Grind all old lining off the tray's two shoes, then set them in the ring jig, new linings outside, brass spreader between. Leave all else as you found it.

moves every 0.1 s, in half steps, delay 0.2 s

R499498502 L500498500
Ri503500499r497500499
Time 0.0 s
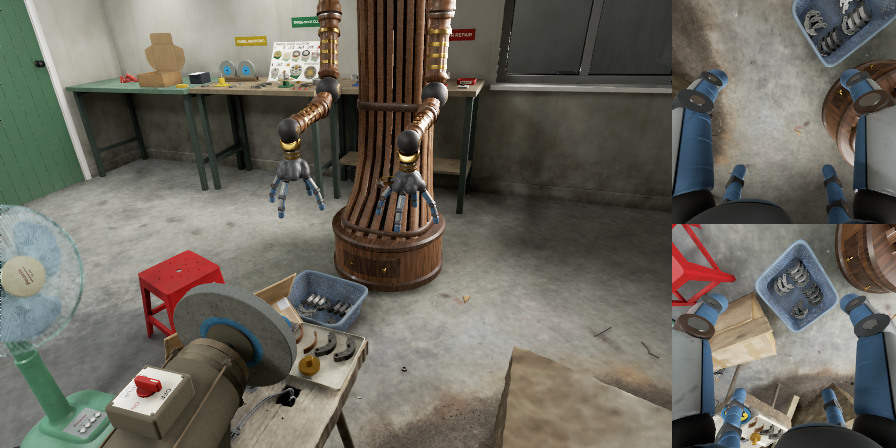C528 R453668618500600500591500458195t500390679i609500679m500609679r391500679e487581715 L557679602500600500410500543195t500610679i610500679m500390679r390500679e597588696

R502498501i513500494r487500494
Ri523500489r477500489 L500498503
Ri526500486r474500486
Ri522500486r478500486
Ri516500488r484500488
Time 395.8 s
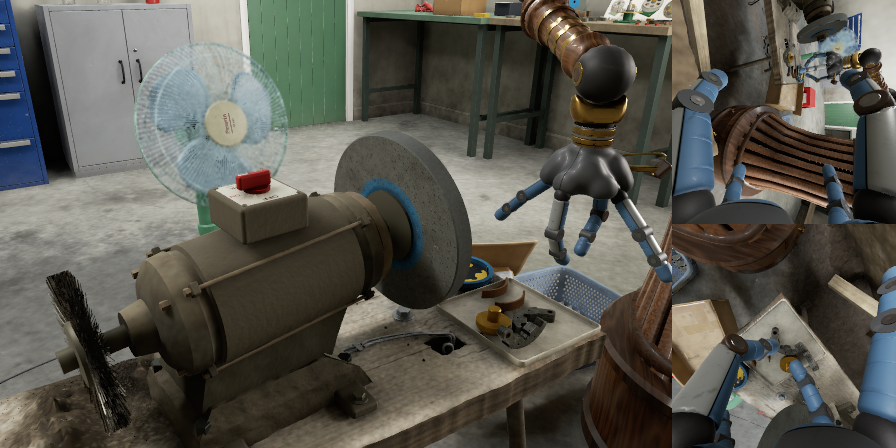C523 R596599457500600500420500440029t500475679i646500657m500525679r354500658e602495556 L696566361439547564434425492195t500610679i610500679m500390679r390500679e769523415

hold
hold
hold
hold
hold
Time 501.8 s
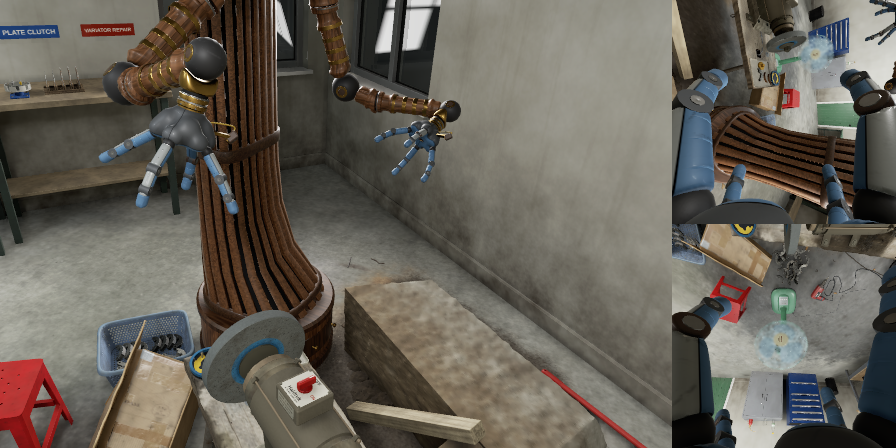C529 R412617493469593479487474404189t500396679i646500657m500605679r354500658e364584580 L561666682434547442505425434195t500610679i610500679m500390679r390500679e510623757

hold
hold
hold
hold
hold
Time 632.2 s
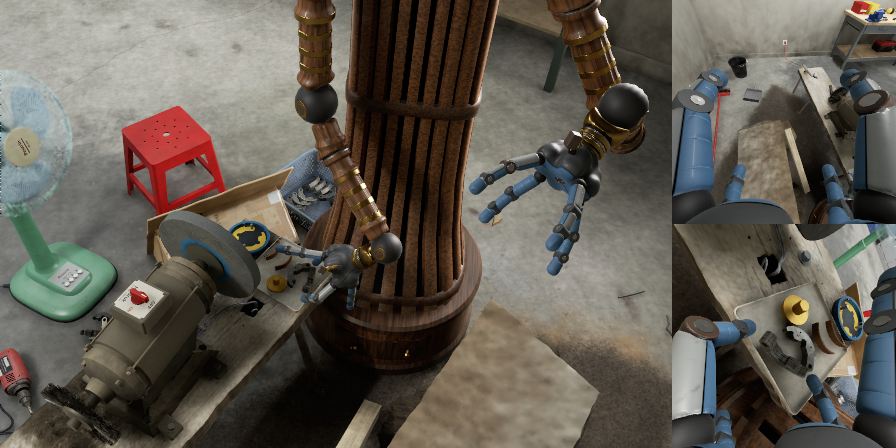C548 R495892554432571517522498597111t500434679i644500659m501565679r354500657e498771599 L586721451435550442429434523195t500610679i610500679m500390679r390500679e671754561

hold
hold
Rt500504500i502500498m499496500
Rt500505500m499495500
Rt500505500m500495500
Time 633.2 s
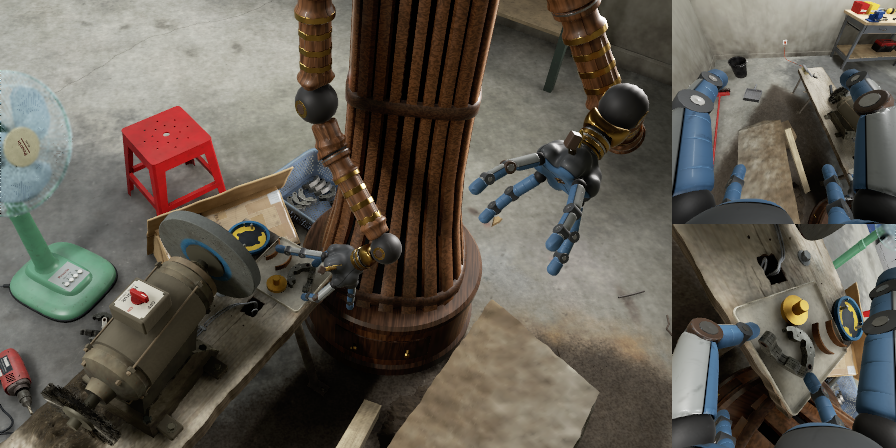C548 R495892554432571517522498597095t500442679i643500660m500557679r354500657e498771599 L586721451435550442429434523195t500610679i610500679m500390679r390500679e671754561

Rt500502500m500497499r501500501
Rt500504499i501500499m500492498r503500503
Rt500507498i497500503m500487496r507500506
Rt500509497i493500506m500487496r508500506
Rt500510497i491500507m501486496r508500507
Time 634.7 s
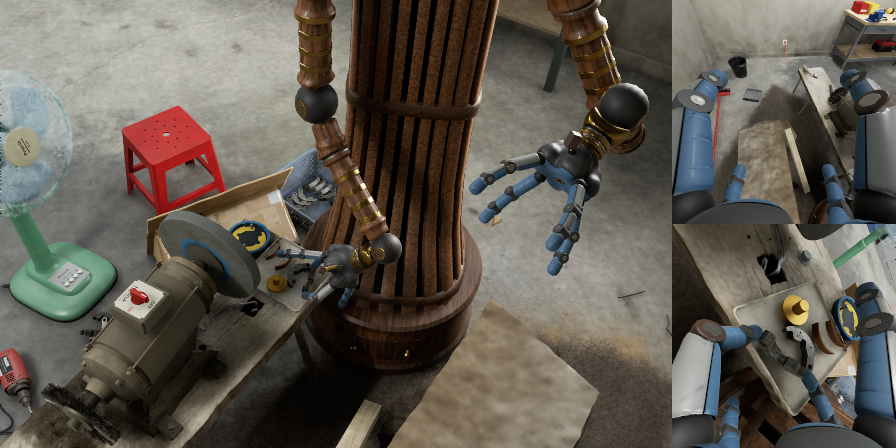C548 R495892554432571517522498597088t500446679i624500674m499554679r374500673e498771599 L586721451435550442429434523195t500610679i610500679m500390679r390500679e671754561

Rm502487497r502500501
Ri495500502r503500501
Ri498500500
hold
R501500498t500511497i499500500m501483496r503500501
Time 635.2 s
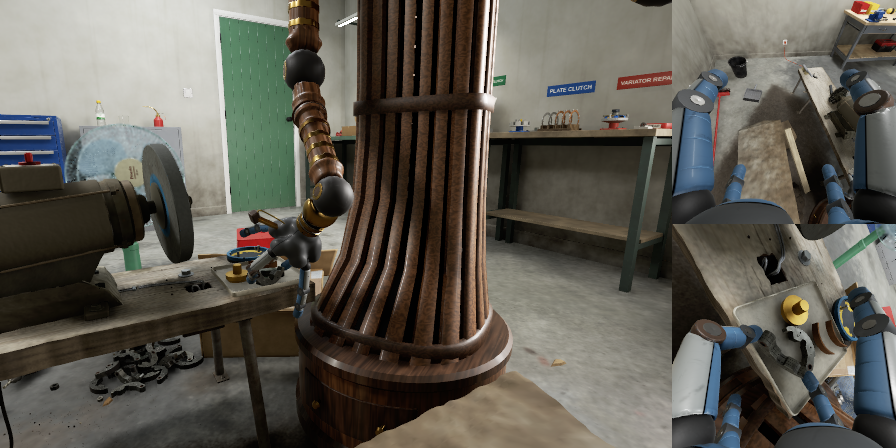C513 R460578468445571544561498580088t500446679i617500677m500554679r380500675e480457508 L500407337417550474444434550195t500610679i610500679m500390679r390500679e623439402

R498490498496500498500t500513497m501481495r503500501
R496484500490504494500m501480495r503500501
R492488504482508488500
R492492504476512482500
R494494504474514480500e418484570
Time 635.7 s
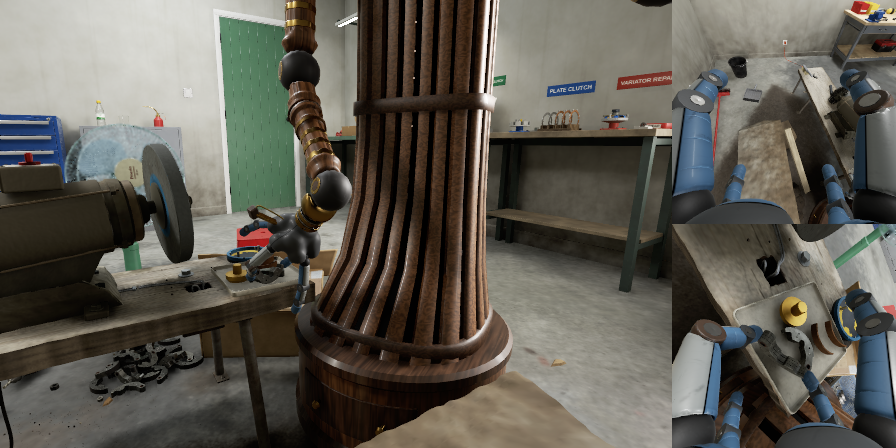C513 R459575468448575541562500578088t500446679i616500677m500554679r384500677e472456516 L500407337417550474444434550195t500610679i610500679m500390679r390500679e623439402

R494496502474514480500
R492498502474514478500
R494500502474516476500
R494500502474516476500
R492498504476516476500
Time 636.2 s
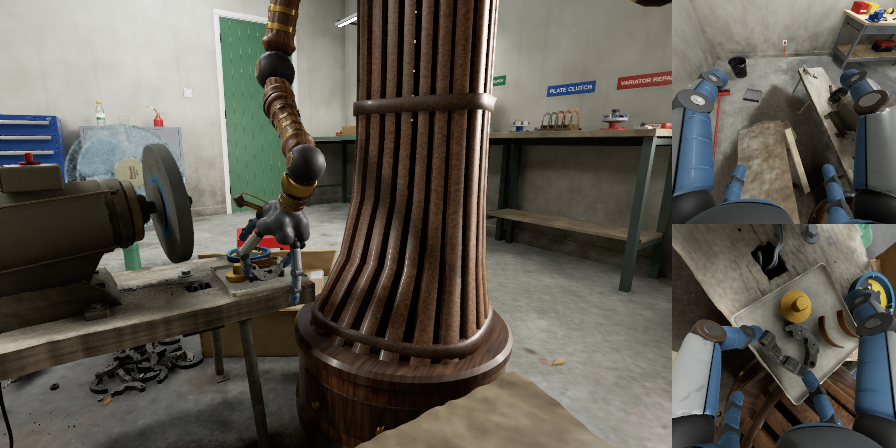C513 R458574469467591526572506569087t500446679i616500677m501554679r384500677e455452533 L500407337417550474444434550195t500610679i610500679m500390679r390500679e623439402

R492498504476516476500t500513496m499484495
R492500502476516476500
R492502502478516476500
R492506502482516478500
R496514500488510484500
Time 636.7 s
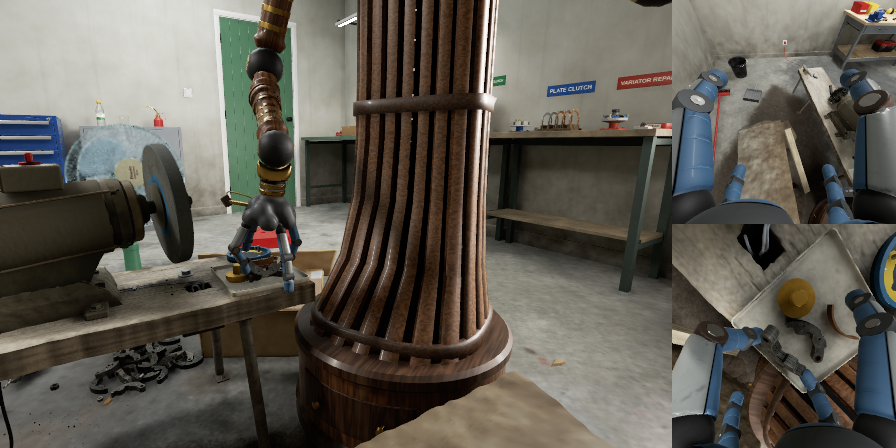C513 R457574470493600506583503555078t500450678i616500677m500548678r384500677e447445548 L500407337417550474444434550195t500610679i610500679m500390679r390500679e623439402

R498518498494504492500
hold
hold
hold
R500502500
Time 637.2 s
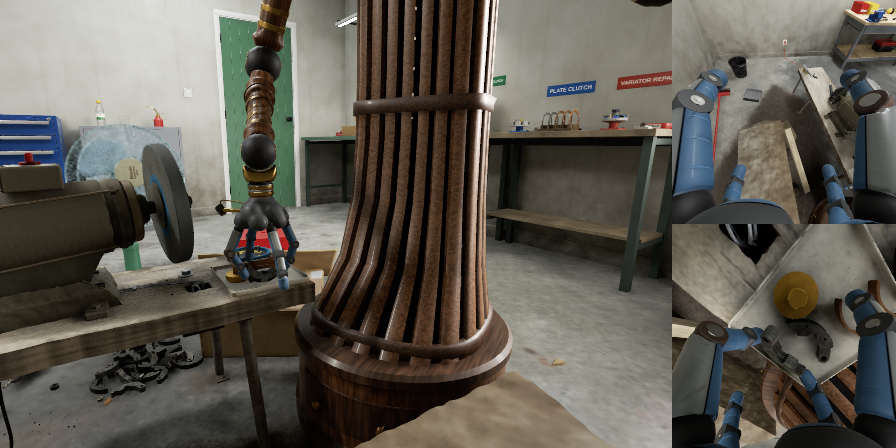C513 R456577470500600500586500551078t500450678i616500677m500548678r384500677e447444551 L500407337417550474444434550195t500610679i610500679m500390679r390500679e623439402

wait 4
Rt500511497m501486496
R500502500t500509498m501489497
R500504500t500507498m501491498
R500504502t500506498m500492498
R498504502t500505499m499493499
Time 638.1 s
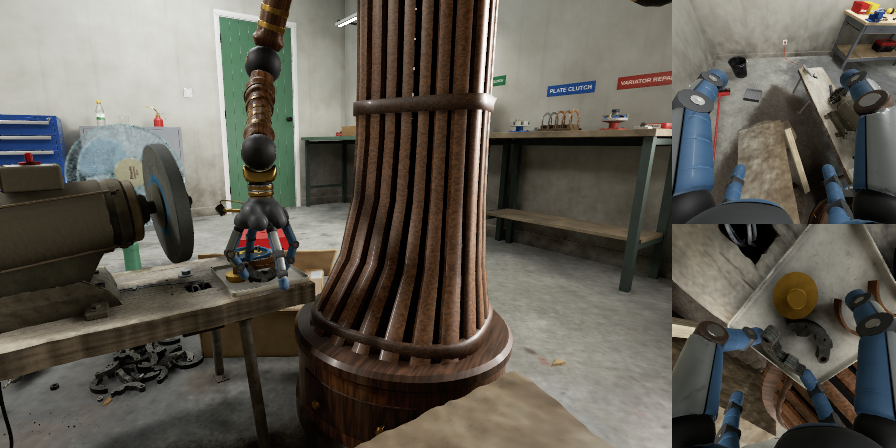C513 R456577470500600500586500551079t500450678i616500677m501549678r384500677e447444551 L500407337417550474444434550195t500610679i610500679m500390679r390500679e623439402

R498506502i501500500r499500500
R498506502i502500499m499494499r497500499
R498506502t500504499i504500498r496500498
R498506502i505500498m500494498r496500498
R498508502i505500498r496500498
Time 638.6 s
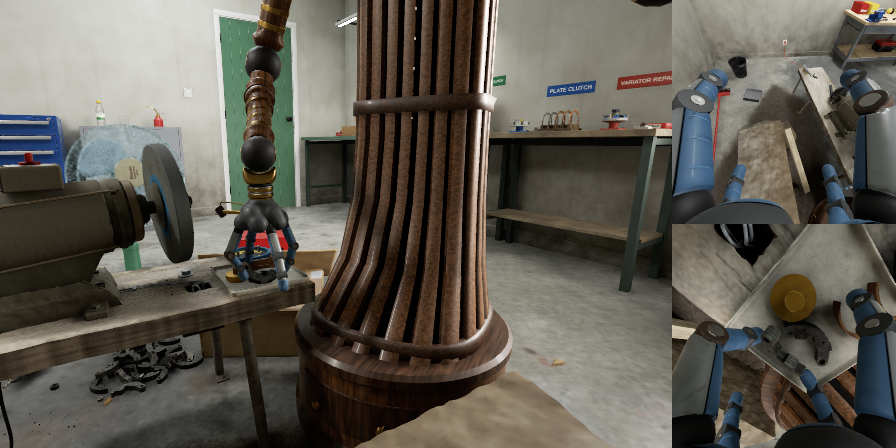C513 R456579471500600500586500551080t500450679i617500676m500550679r382500676e447444551 L500407337417550474444434550195t500610679i610500679m500390679r390500679e623439402

R498508502i504500498r496500498
R500508500i503500498r496500498
R500508500m500495499
R500508500i502500499r497500499
R500508500i502500499r498500499
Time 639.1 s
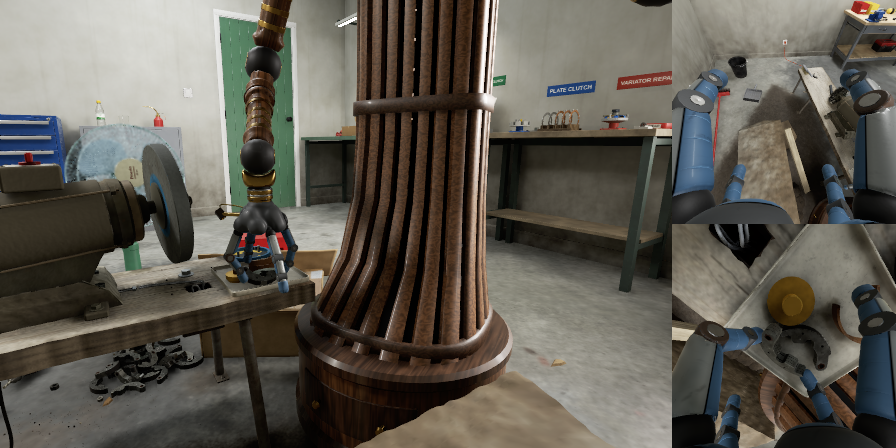C513 R455580472500600500586500551079t500450679i624500673m500549679r377500673e447444550 L500407337417550474444434550195t500610679i610500679m500390679r390500679e623439402

R500510500
R500510500
R500510498
hold
R500504498
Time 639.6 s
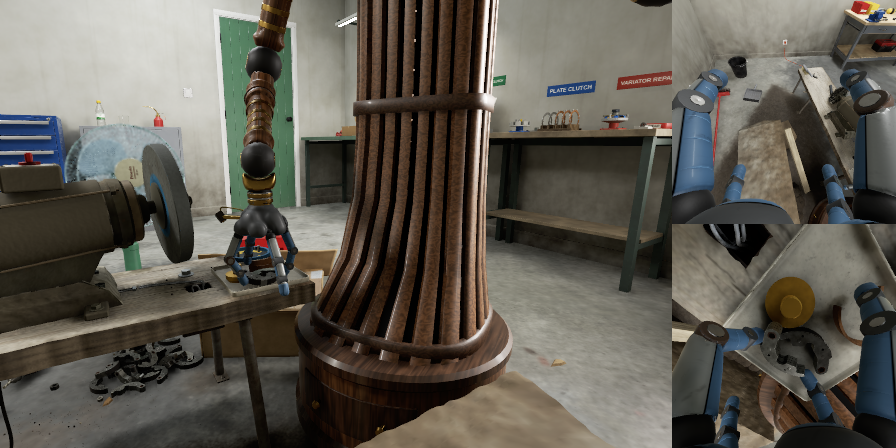C513 R455582472500600500586500551079t500451678i625500672m500549679r375500672e447445550 L500407337417550474444434550195t500610679i610500679m500390679r390500679e623439402

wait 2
Rt500502500m500497500
Rt500501500m500499500
Rt500499500m500501500
Rt500498500m500502500
Rt500497500m500503500
Rt500497500m500503500
Rt500492500i509500495m500509500r492500495
Rt500490500i514500491m500511500r486500491
Ri515500489r484500489
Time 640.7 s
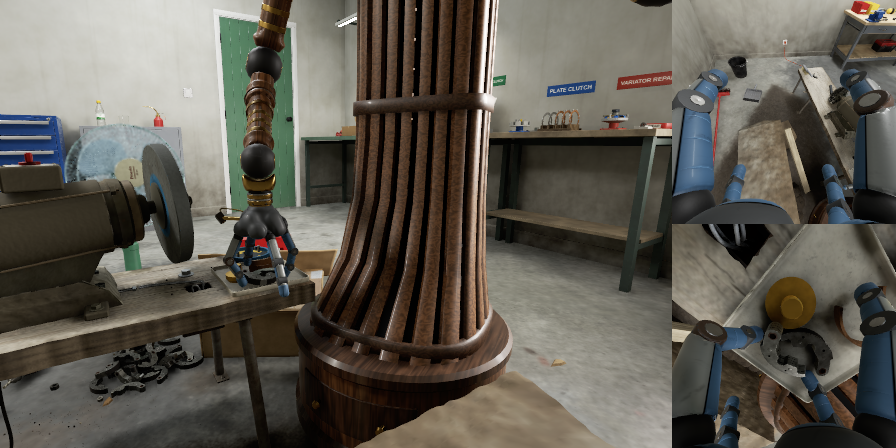C513 R455582472500600500586500551088t500446679i627500671m500554679r374500672e448445549 L500407337417550474444434550195t500610679i610500679m500390679r390500679e623439402

Ri512500491r488500491
Ri508500493r492500494
Ri505500496r495500496
hold
Ri504500496r499500499
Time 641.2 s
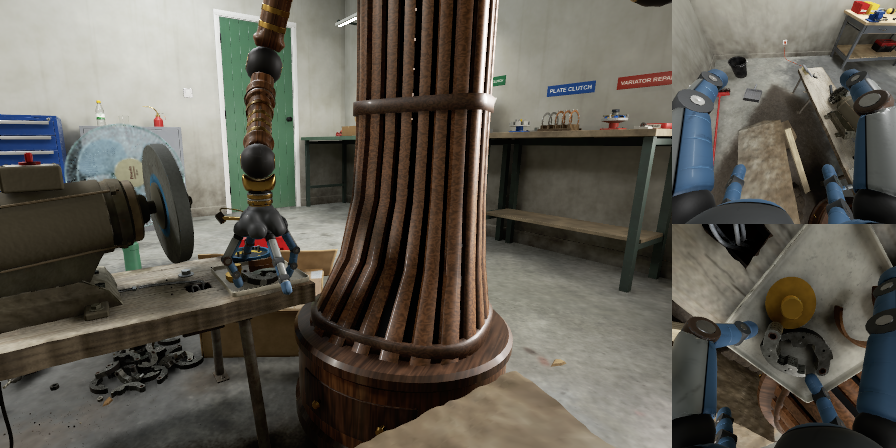C513 R455582472500600500586500551105t500438679i643500660m500563679r355500659e448445549 L500407337417550474444434550195t500610679i610500679m500390679r390500679e623439402

Ri504500496
hold
Ri504500496
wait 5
R498500502498506506500
R498496502496510510500
R498496504494512512500
R500496504494510510500
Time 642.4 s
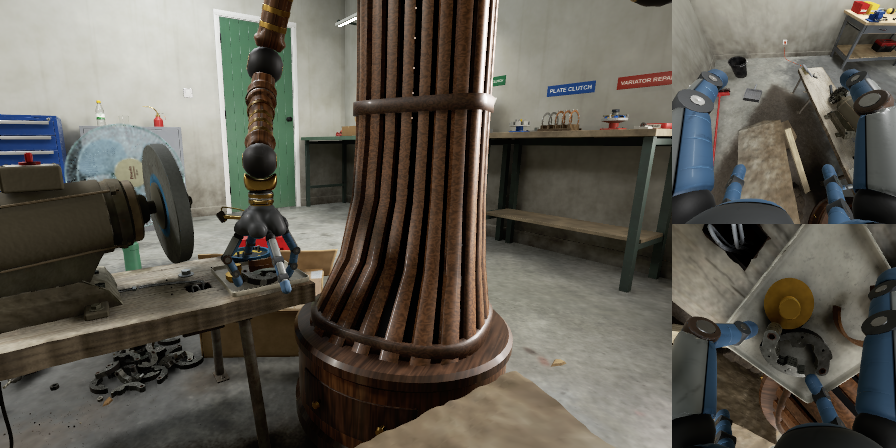C513 R454582472497600499588504548105t500438679i643500660m500563679r354500658e449445551 L500407337417550474444434550195t500610679i610500679m500390679r390500679e623439402

R500498502496506506500
hold
hold
Rt500502500i503500497m500497500
Rt500505500m500495500
Rm500495500
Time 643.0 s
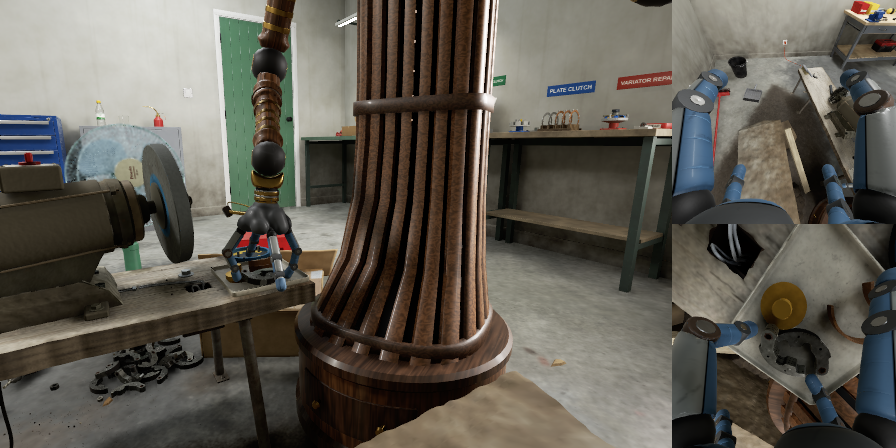C513 R454581473492600496590509543105t500438679i643500660m500563679r354500658e451445554 L500407337417550474444434550195t500610679i610500679m500390679r390500679e623439402

Rt500505500m500495500
Rt500505500m500494500
Rt500505500m500494500
Rt500505500m500494500
Rt500504500m500494500
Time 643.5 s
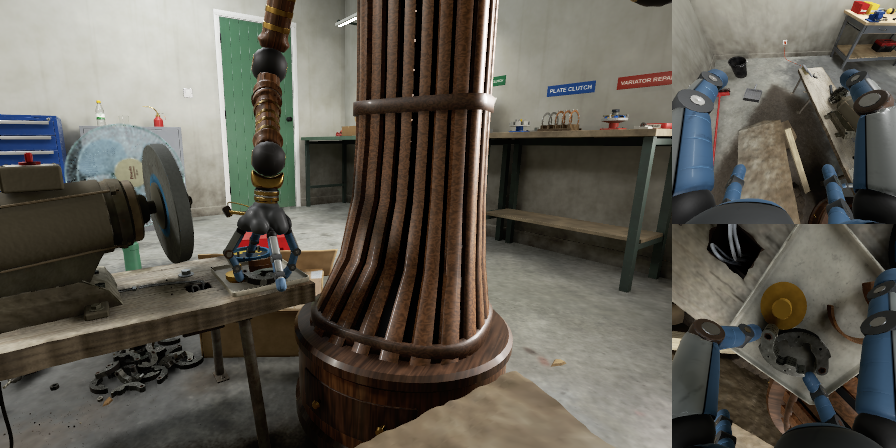C513 R454581473492600496590509544089t500446679i642500661m500555679r354500658e451445554 L500407337417550474444434550195t500610679i610500679m500390679r390500679e623439402

Rt500504500m500494500
Rt500504500m500494499
Rt500501500m500497499
Rt500505499i502500498m500493498r503500502
Rt500508497i498500502m500488496r507500506
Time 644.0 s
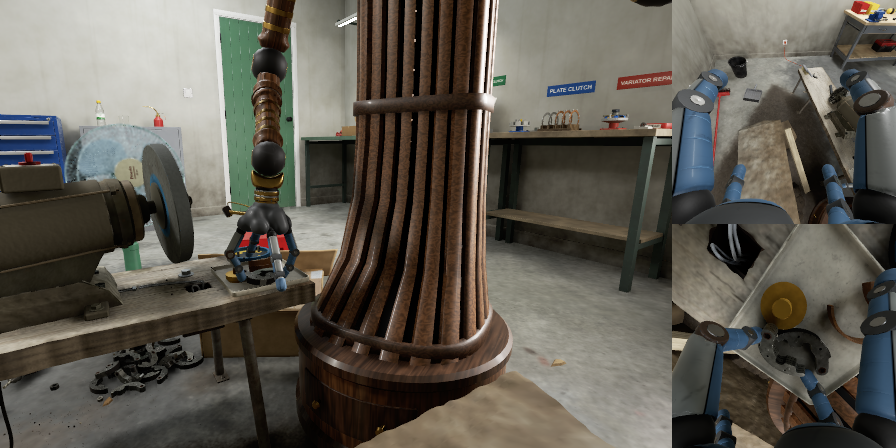C513 R454581473492600496590509544081t500449679i642500661m500550679r354500658e451445554 L500407337417550474444434550195t500610679i610500679m500390679r390500679e623439402

Rt500509497i494500505r508500506
Rt500509497i492500506m499487496r508500506
Ri492500506r508500506
Ri494500504r508500505
Ri495500504m500487497r508500505
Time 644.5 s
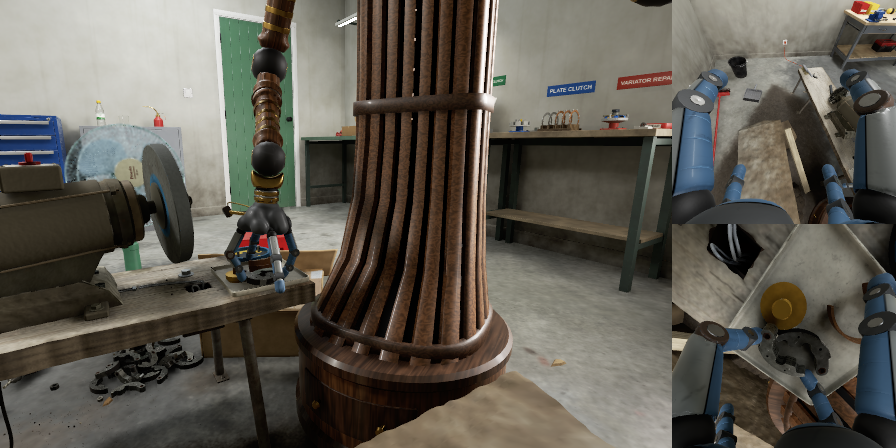C513 R454581473492600496590509544079t500450678i634500668m500549679r364500666e451445554 L500407337417550474444434550195t500610679i610500679m500390679r390500679e623439402

Ri496500503r508500505
Ri495500503r508500505
Ri498500501r508500505
Rr509500504
Ri498500501r507500503
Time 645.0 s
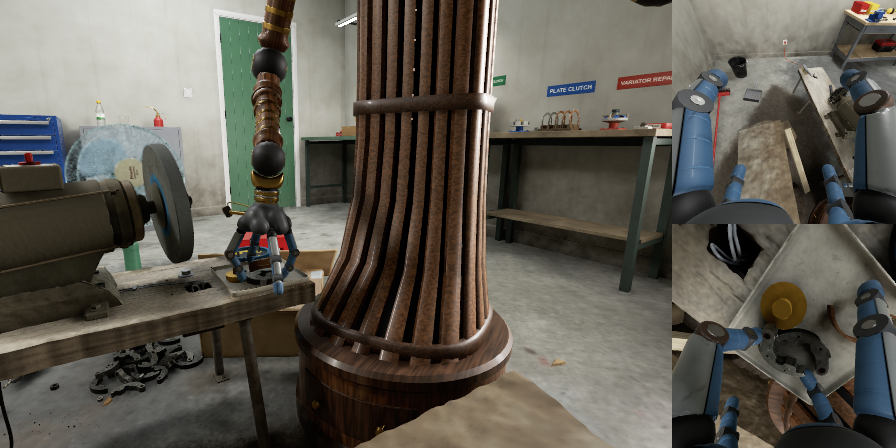C513 R454581473492600496590509544079t500450678i627500672m500549679r377500674e451445554 L500407337417550474444434550195t500610679i610500679m500390679r390500679e623439402

hold
Ri496500502r503500501
hold
Ri497500501
Ri497500502
Ri496500502
hold
Ri499500500
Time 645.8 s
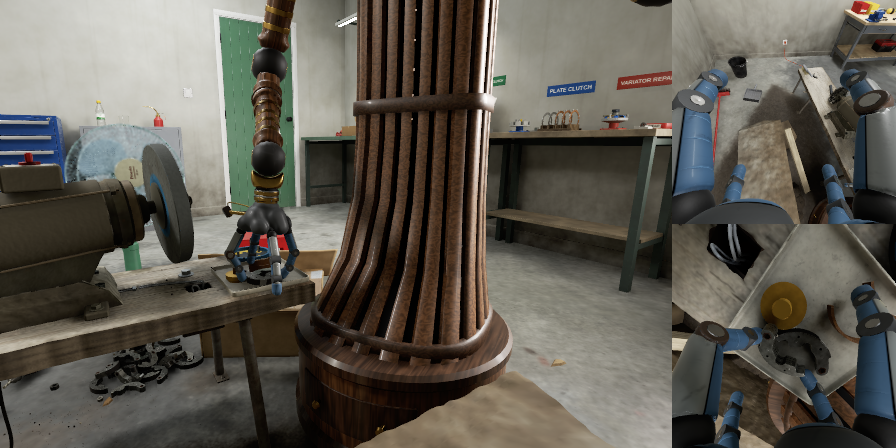C513 R454581473492600496590509544079t500450678i621500675m500549679r385500677e451445554 L500407337417550474444434550195t500610679i610500679m500390679r390500679e623439402

Ri499500500
R502500496502494502500
R506500492502486502500i497500501
R508500490502482500500
R508502492502484498500
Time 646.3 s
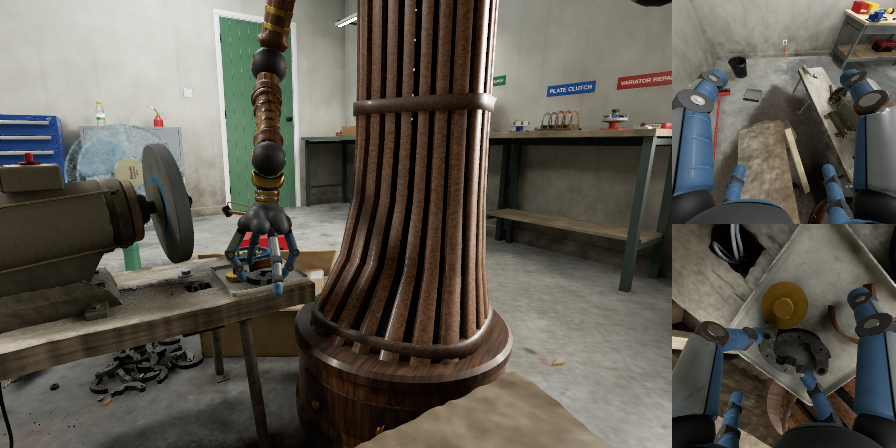C513 R455581472491600496587510548079t500450678i618500676m500549679r385500677e450445553 L500407337417550474444434550195t500610679i610500679m500390679r390500679e623439402

R506504494504488496500
R504506494504490492500
R502508494506494490500
R502508496506496490500
R502506496
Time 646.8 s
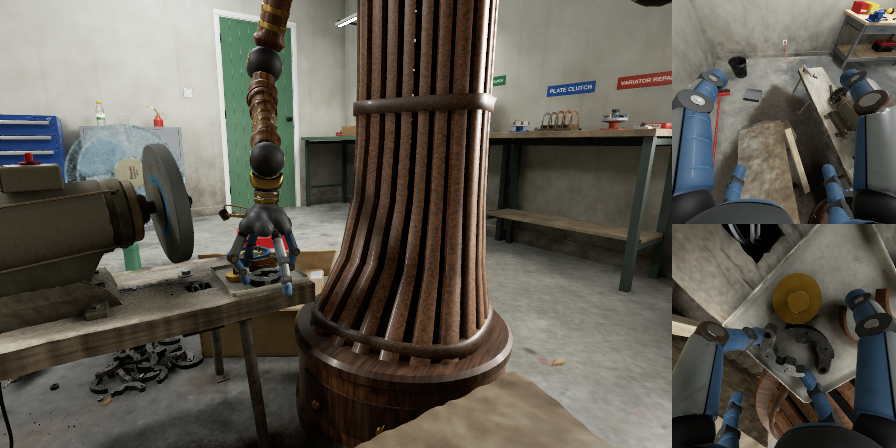C513 R456582471498600499582502558079t500450678i616500677m500549679r385500677e447445549 L500407337417550474444434550195t500610679i610500679m500390679r390500679e623439402

R502504498
hold
hold
Rt500506498m501490497
Rt500502499m500497499
Rt500499500m500501500
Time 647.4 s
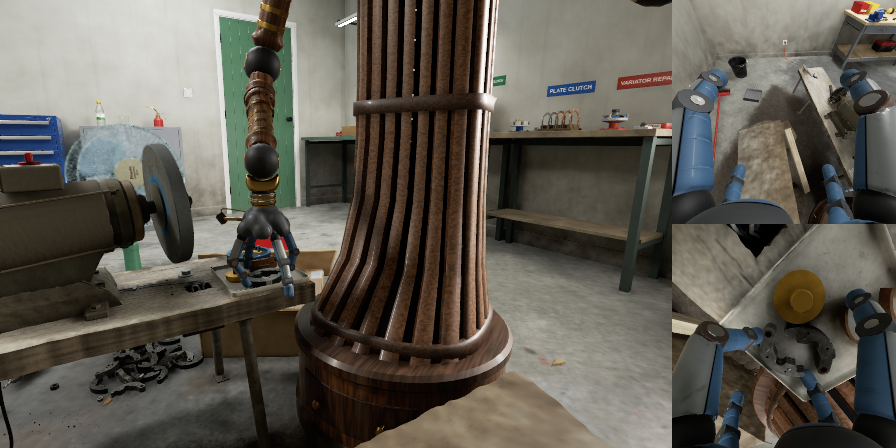C513 R457582471499600500581501558079t500450678i616500677m500549679r385500677e447445548 L500407337417550474444434550195t500610679i610500679m500390679r390500679e623439402

Rt500499500
Rt500498500m500502500
Rt500498500m500503500
Rt500494500i507500497m500507500r493500497
Rt500489500i517500491m500512500r485500492
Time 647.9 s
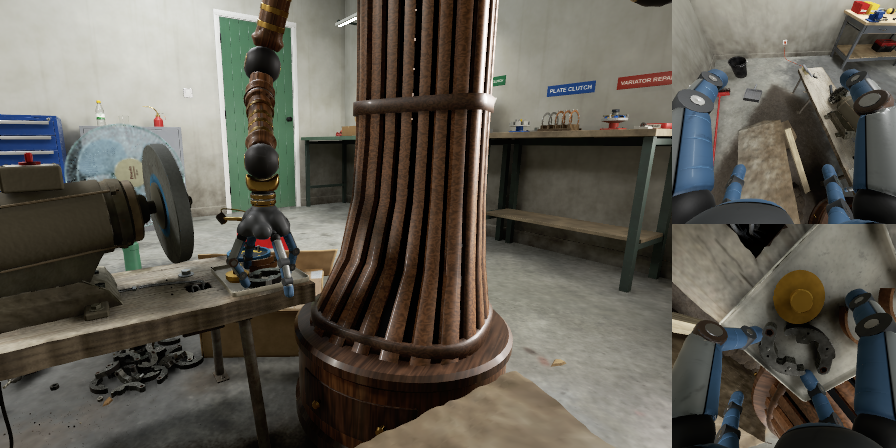C513 R457582471499600500581501558084t500447679i616500677m500551679r385500677e447445548 L500407337417550474444434550195t500610679i610500679m500390679r390500679e623439402

Rt500491500i520500489r478500488
Rt500495500i516500489m500509499r480500488
Ri512500491m500504499r484500489
Ri510500492m500501500r491500493
Ri508500493m500499500r495500495
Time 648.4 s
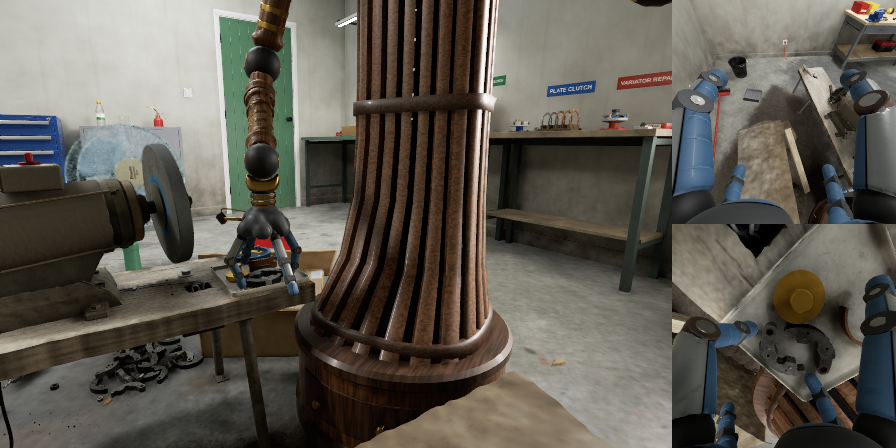C513 R457582471499600500581501558107t500437679i638500664m500564678r359500662e447445548 L500407337417550474444434550195t500610679i610500679m500390679r390500679e623439402

hold
Rr497500497
Ri505500496r497500497
Ri505500496r497500497
Rr497500497
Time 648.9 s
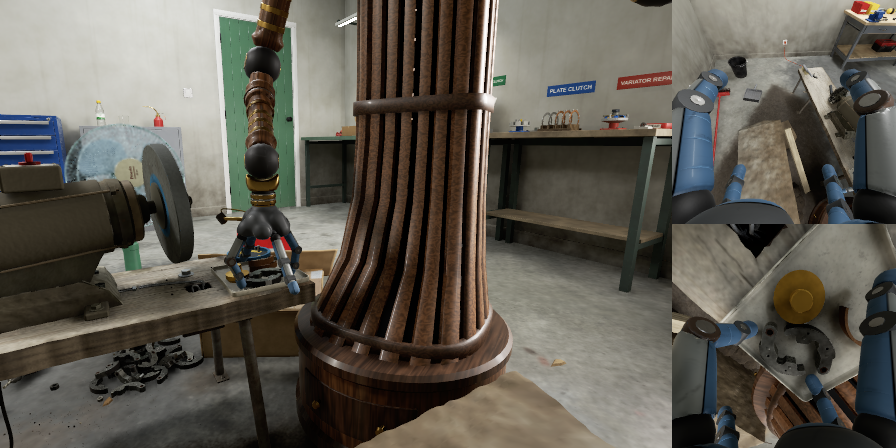C513 R457582471499600500581501558106t500437679i641500662m500563679r358500661e447445548 L500407337417550474444434550195t500610679i610500679m500390679r390500679e623439402

Rr497500497
Rr497500497
hold
Rr494500494
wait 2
R500480498
R502458498
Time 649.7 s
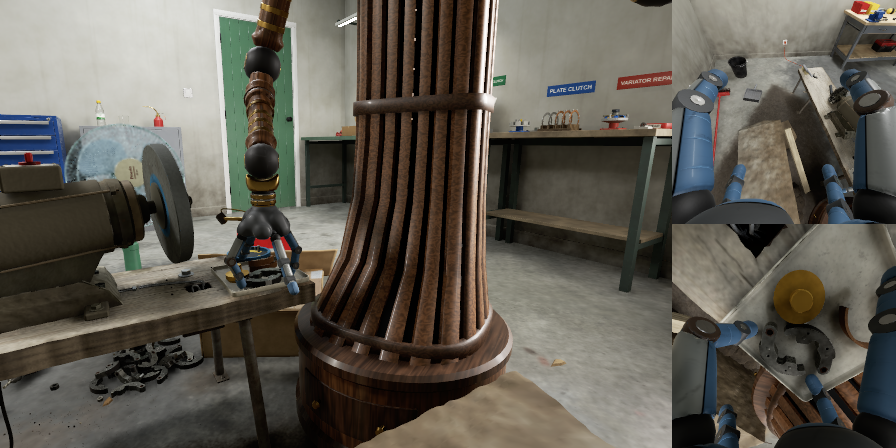C513 R457582471499600500581501558106t500437679i646500658m500563679r360500663e447445548 L500407337417550474444434550195t500610679i610500679m500390679r390500679e623439402

R504442502
R508438504
R506458502
hold
hold
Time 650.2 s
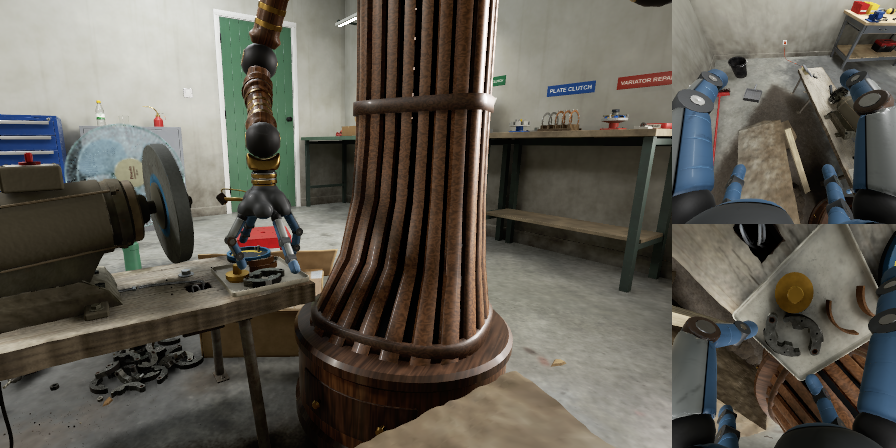C513 R458569471499600499581501558106t500437679i646500658m500563679r360500663e443441555 L500407337417550474444434550195t500610679i610500679m500390679r390500679e623439402

R500502500
R502492500t500502500m500498500
R510446506t500508500m500492500e476476530
R516396512t500512500m500488500e466460550
R520372514t500512500m500488500e470454558
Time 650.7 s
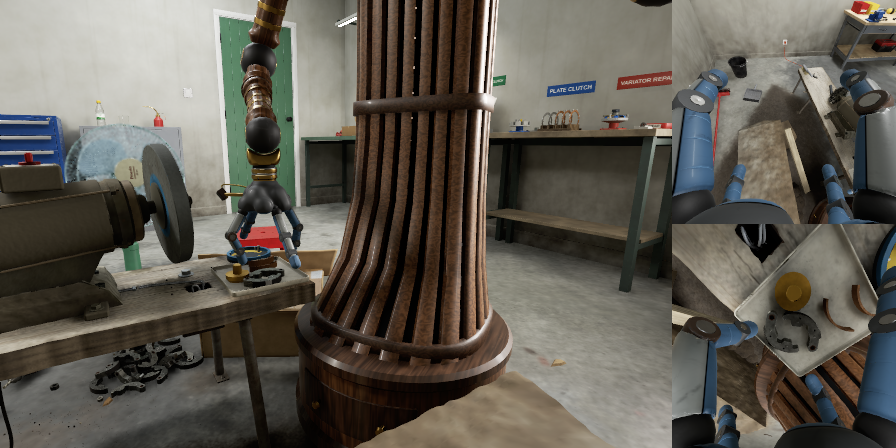C513 R458563472499600500581501558102t500440679i646500658m500561679r360500663e441439557 L500407337417550474444434550195t500610679i610500679m500390679r390500679e623439402

R522368512502500498500t500512500m500488500
R522368512t500512500m500489500
R520368512t500512500m500489500
R520368512t500512500m500488500
R518370512t500512500m500488500
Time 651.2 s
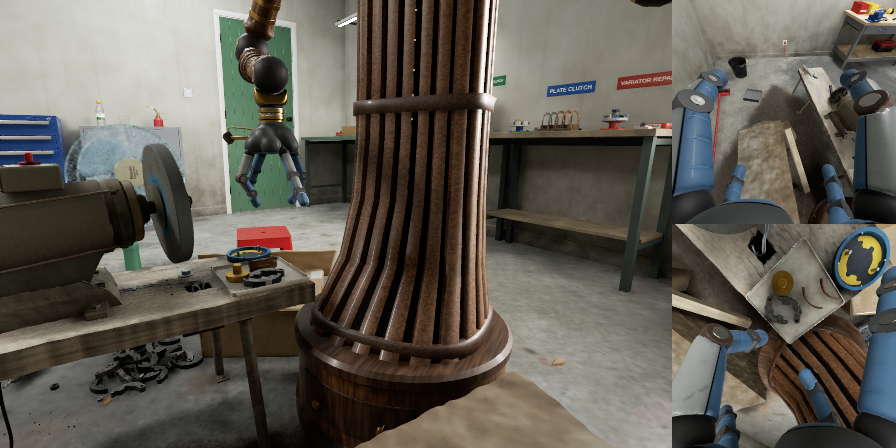C513 R464527476499600500581501558065t500459679i646500658m500544679r360500663e435429570 L500407337417550474444434550195t500610679i610500679m500390679r390500679e623439402

R502372512t500512500m500488500
R478378512500504500500t500512500m500488500
R438404510498508502500t500505500m500488500
R398436510498510506500t500505500m500495500
R376462506496512506500m500494500
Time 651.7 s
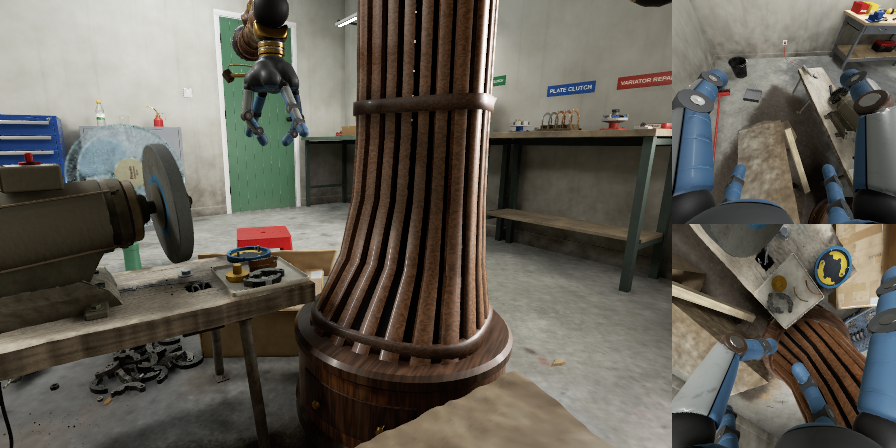C513 R459494480499600498583502556030t500477679i646500658m500527679r360500663e431420579 L500407337417550474445434550195t500610679i610500679m500390679r390500679e623439402

R366478504496514506500t500504498m500495497e504452552
R364482504494512508500t500510495i497500503m500485493r497500498e554490548
R366482504494512508500t500502499i500501500m500497498r494500495e576518536
R368486500494514508500t500505498i498500502m500492497r497500497e542512516
R366490492496514506500t500507496i495500504m500488494r503500502e500500498
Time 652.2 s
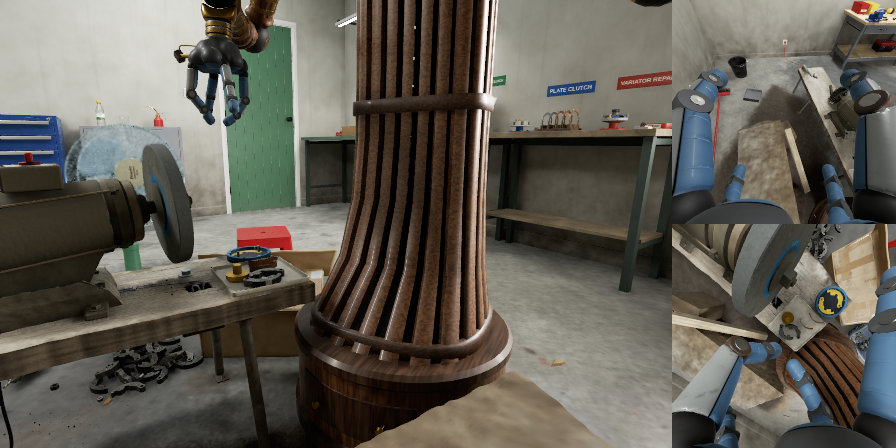C513 R424486483493600494588509546010t500485676i644500659m500515675r358500661e437415588 L500407337417550474444434550195t500610679i610500679m500390679r390500679e623439402

R364494480496514504500t500509495i492500507m500487493r508500507
R364498468498516504500t500493504i502500498m500509505r496500497
R370504454500516502500
R378510442500516498500
R386514434502514496500i503500497
